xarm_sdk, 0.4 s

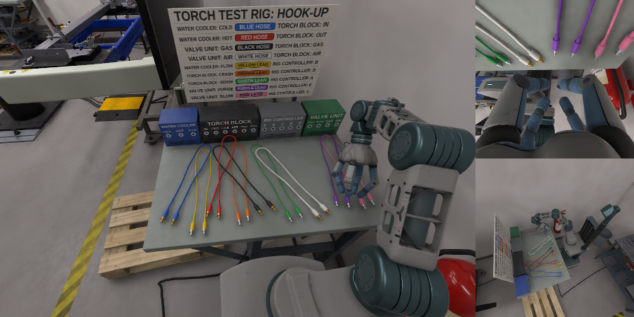R 340 -263 112, -63 16 -76, -65 -65 40, 34, tips 0 -26 158, 26 0 158, 0 26 157, -26 0 157. Base. Head -6 49. Camera 17 155 688, 66 -7 -75, -10 -100 0
arm.set_servo_cartesian([340.0, -262.9, 111.8, 152.5, 31.0, -59.9])
arm.set_gripper_position(179)
arm.move_thumb(0.0, -26.4, 157.7)
arm.move_index(25.8, 0.0, 157.6)
arm.move_middle(0.0, 26.3, 157.3)
arm.move_ring(-26.1, 0.0, 157.3)
base.move(0.0, 0.0, 0.0)
head.move(-5.7, 48.6)

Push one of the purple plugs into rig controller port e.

arm.set_servo_cartesian([343.2, -262.0, 105.9, 151.5, 30.7, -61.7])
arm.move_thumb(0.0, -26.6, 157.7)
arm.move_index(26.5, 0.0, 157.6)
arm.move_middle(0.0, 26.7, 157.5)
arm.move_ring(-26.5, 0.0, 157.5)
base.move(0.1, 0.0, 0.0)
head.move(-5.8, 48.6)
